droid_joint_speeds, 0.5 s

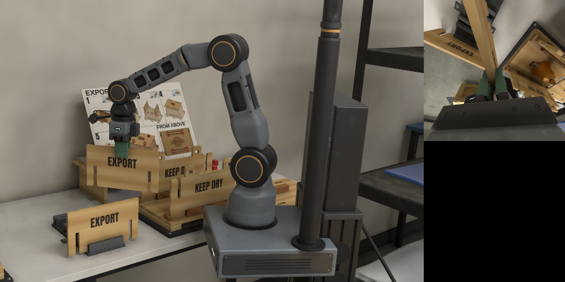R joints 26 11 110 0 60 -8, 422 -175 259, 0 0 -100, -30 -95 0, 9. Torso joints 519. Base. Camera 405 1455 748, -15 -95 -26, -99 14 5

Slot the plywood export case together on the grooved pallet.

[0.34, -0.24, 0.07, 0.00, 0.18, 0.36, 1.00, 0.000, 0.000, 0.000, 0.000]
